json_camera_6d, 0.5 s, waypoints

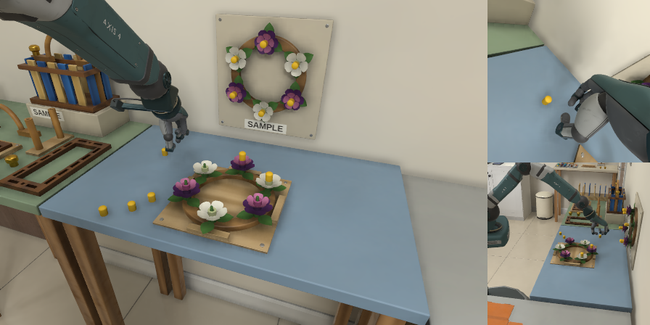R -170 -39 771, -1 85 52, 20 -51 84, 9, tips 18 30 107, 18 64 108, 6 44 74. Base. Camera 407, 2 -85 -52
{"arm": {"position": [-0.170, -0.039, 0.771], "rotation": [-0.979, -0.116, 0.168, 0.204, -0.511, 0.835], "gripper": 0.009, "thumb": [0.018, 0.030, 0.107], "index": [0.018, 0.064, 0.108], "middle": [0.006, 0.044, 0.074]}, "base": [0.000, 0.000, 0.000]}

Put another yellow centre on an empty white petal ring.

{"arm": {"position": [-0.204, -0.043, 0.790], "rotation": [-0.988, -0.091, 0.126, 0.155, -0.517, 0.842], "gripper": 0.010, "thumb": [0.018, 0.029, 0.107], "index": [0.018, 0.064, 0.108], "middle": [0.006, 0.044, 0.074]}, "base": [0.000, 0.000, 0.000]}
